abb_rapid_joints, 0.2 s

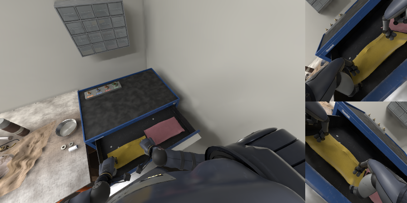R joints -6 27 -59 118 -19 -66 51, 292 -42 865, 0 0 -100, 96 30 0, 33, tips 15 23 124, 24 71 125, 7 71 125, -10 41 64, -21 39 59. L joints 5 49 -78 125 -23 -73 87, 263 154 865, 0 0 -100, -100 2 0, 27, tips 15 -26 124, 24 -68 126, 6 -68 125, -10 -41 64, -22 -39 58. Torso joints 873. Base. Head -20 52. Camera 121 -26 1577, 58 -21 -79, -34 -94 0
T_ROB_R: MoveAbsJ [-5.8,27.4,-58.9,118.0,-19.4,-65.9,51.2], vmax, fine, tool0;
T_ROB_R: g_MoveTo 33.3;
T_ROB_R: Set_thumb [15.3,22.6,124.0];
T_ROB_R: Set_index [23.5,70.9,125.5];
T_ROB_R: Set_middle [6.5,70.9,125.0];
T_ROB_R: Set_ring [-10.3,41.2,63.6];
T_ROB_R: Set_little [-21.3,38.7,58.9];
T_ROB_L: MoveAbsJ [5.0,49.2,-77.7,125.5,-23.3,-73.2,87.5], vmax, fine, tool0;
T_ROB_L: g_MoveTo 26.9;
T_ROB_L: Set_thumb [15.2,-25.7,124.2];
T_ROB_L: Set_index [24.1,-67.5,125.7];
T_ROB_L: Set_middle [6.3,-67.8,125.0];
T_ROB_L: Set_ring [-9.8,-40.9,64.0];
T_ROB_L: Set_little [-21.6,-39.3,58.2];
Set_torso [872.5];
Set_base [0.0,0.0,0.0];
Set_head [-20.0,51.9];

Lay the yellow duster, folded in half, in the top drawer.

T_ROB_R: MoveAbsJ [-6.0,27.8,-58.7,120.8,-18.9,-68.2,50.3], vmax, fine, tool0;
T_ROB_R: g_MoveTo 33.9;
T_ROB_R: Set_thumb [15.2,22.3,124.0];
T_ROB_R: Set_index [23.6,71.6,125.1];
T_ROB_R: Set_middle [6.5,71.2,124.9];
T_ROB_R: Set_ring [-10.3,41.3,64.9];
T_ROB_R: Set_little [-21.0,38.7,59.1];
T_ROB_L: MoveAbsJ [4.7,49.8,-77.4,128.1,-23.1,-75.2,86.5], vmax, fine, tool0;
T_ROB_L: g_MoveTo 25.9;
T_ROB_L: Set_thumb [15.2,-26.6,124.4];
T_ROB_L: Set_index [24.1,-67.8,125.7];
T_ROB_L: Set_middle [6.6,-68.5,125.3];
T_ROB_L: Set_ring [-9.8,-40.9,66.0];
T_ROB_L: Set_little [-21.4,-39.4,58.7];
Set_base [-0.1,0.0,0.0];
